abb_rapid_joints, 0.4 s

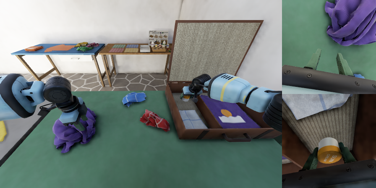R joints 106 37 -104 61 -95 54 -153, 689 -339 887, 37 1 -93, -1 100 1, 55. L joints 122 60 -106 120 92 -82 -20, 416 279 970, -1 0 -100, 98 19 -1, 44. Torso joints 454. Base. Head 0 41. Camera 169 0 1377, 75 0 -66, 0 -100 0
T_ROB_R: MoveAbsJ [106.3,37.3,-103.8,60.8,-94.5,54.1,-152.9], vmax, fine, tool0;
T_ROB_R: g_MoveTo 54.8;
T_ROB_L: MoveAbsJ [121.9,59.9,-105.8,120.3,92.0,-82.2,-19.9], vmax, fine, tool0;
T_ROB_L: g_MoveTo 44.5;
Set_torso [454.2];
Set_base [0.0,0.0,0.0];
Set_head [-0.1,41.4];

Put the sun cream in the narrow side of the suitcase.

T_ROB_R: MoveAbsJ [101.2,33.6,-103.3,53.6,-94.2,50.0,-155.8], vmax, fine, tool0;
T_ROB_R: g_MoveTo 46.1;
Set_head [-0.1,41.5];
